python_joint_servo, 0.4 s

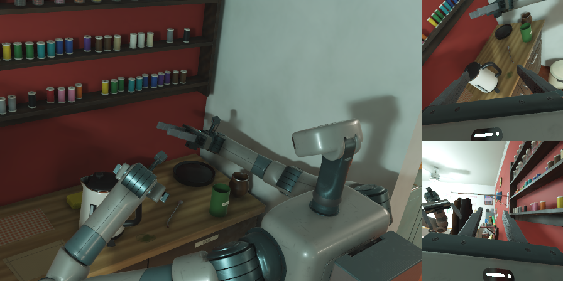R joints 62 22 -47 53 -16 68 -87, 786 -66 356, 6 91 41, 100 -2 -9, 54. L joints 53 44 -26 141 -119 89 8, 569 156 319, 66 -49 -57, -73 -58 -36, 128. Torso joints 752. Camera -496 859 1141, 66 -59 -46, -61 -78 12
right.servo_j([1.083, 0.390, -0.817, 0.917, -0.283, 1.188, -1.521])
right.gripper.move(0.054)
left.servo_j([0.920, 0.761, -0.462, 2.457, -2.078, 1.556, 0.143])
left.gripper.move(0.128)
torso.move(0.752)

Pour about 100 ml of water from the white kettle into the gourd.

right.servo_j([1.376, 0.317, -1.269, 0.804, -0.810, 1.405, -1.473])
left.servo_j([0.920, 0.761, -0.462, 2.457, -2.077, 1.556, 0.142])
